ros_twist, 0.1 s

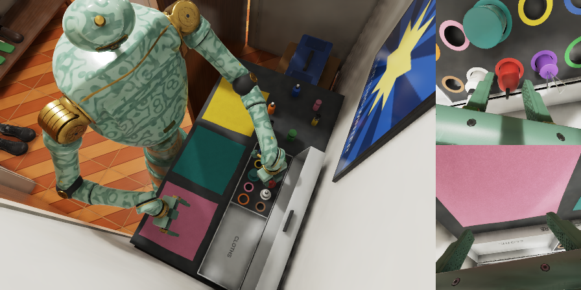R 380 -219 92, 44 18 -88, -38 92 0, 110. L 547 142 69, 17 -5 -98, 25 97 -1, 43. Base. Camera 635 -207 1299, -27 24 -93, 75 66 -5

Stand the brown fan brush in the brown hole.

right_twist: {linear: {x: 0.000, y: 0.000, z: 0.000}, angular: {x: 0.00, y: 0.00, z: 0.00}}
right_gripper: {position: 0.110}
left_twist: {linear: {x: -0.051, y: 0.057, z: 0.155}, angular: {x: 0.00, y: 0.00, z: 0.00}}
left_gripper: {position: 0.043}
cmd_vel: {linear: {x: 0.000, y: 0.000}, angular: {z: 0.00}}
